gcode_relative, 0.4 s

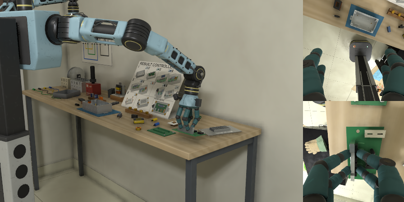R 317 -616 65, -19 6 -98, 95 -22 -20, 7, tips 19 -11 130, 19 13 131, -19 12 131, -19 -11 130. L 474 139 416, 0 0 -100, 0 -100 0, 112, tips 19 66 131, 19 -66 131, -19 -66 131, -19 66 131. Base. Camera -885 -1206 461, 83 52 -21, 53 -85 -1

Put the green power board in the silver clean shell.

T1 G91 G1 X8.1 Y98.2 Z35.1 A1.5 B-6.2 C34.1 S0.0
T2 G91 G1 X-0.4 Y0.2 Z0.2
